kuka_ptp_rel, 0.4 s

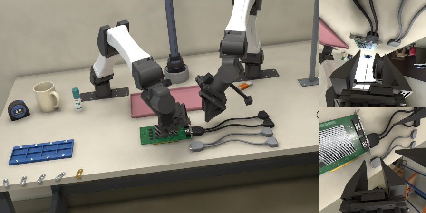R joints 24 45 61 63 62 31, 443 -21 68, -3 50 -87, 9 87 49, 39. L joints 23 21 94 45 49 -61, 414 61 78, -2 -70 -71, 100 -2 0, 63. Camera 1704 -108 916, -85 1 -52, 8 99 -10

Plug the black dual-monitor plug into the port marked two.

R: PTP_REL {A1 -0.25, A2 -3.82, A3 0.45, A4 1.30, A5 1.14, A6 0.75}
L: PTP_REL {A1 -1.91, A2 -1.28, A3 -2.66, A4 5.66, A5 -0.39, A6 -2.39}
L: GRIP(65.9)
